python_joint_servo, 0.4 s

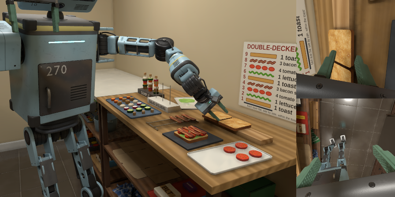R joints -11 141 48 102 -41 92 -135, 359 -240 467, 0 0 -100, 0 -100 0, 110. L joints 98 36 -117 69 51 -73 13, 623 439 93, 35 63 -70, -45 -54 -71, 40. Torso joints 508. Base. Camera 1132 -589 457, -66 71 -25, 73 68 0
right.servo_j([-0.185, 2.468, 0.844, 1.788, -0.711, 1.609, -2.359])
right.gripper.move(0.110)
left.servo_j([1.717, 0.632, -2.037, 1.210, 0.885, -1.282, 0.228])
left.gripper.move(0.040)
torso.move(0.508)
base.move(0.000, 0.000, 0.000)

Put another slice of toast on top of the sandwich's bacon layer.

left.servo_j([1.633, 0.533, -2.034, 1.049, 0.815, -1.359, 0.447])
